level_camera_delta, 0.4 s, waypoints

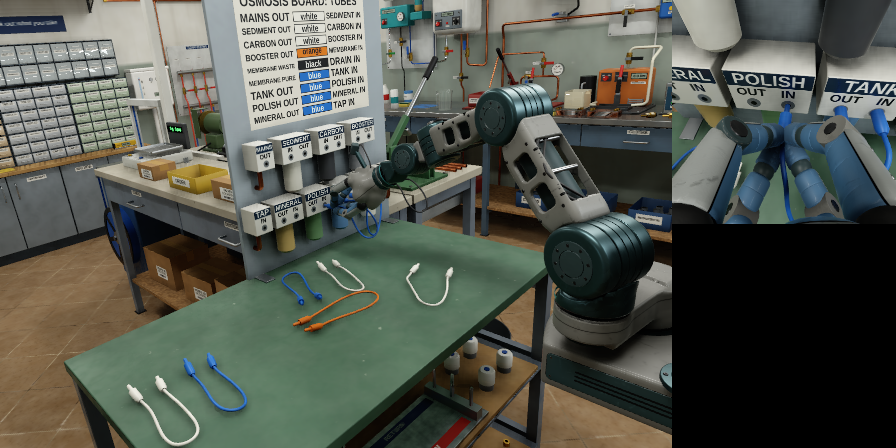R -23 384 1198, -65 53 54, 74 60 31, 1, tips 0 -11 157, 12 0 157, 0 9 160, -12 0 159. Base. Camera 538, -3 34 94, 100 8 0

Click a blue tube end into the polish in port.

R498500503500500500499t500505498i492500496m500487493r511500494 B500500500
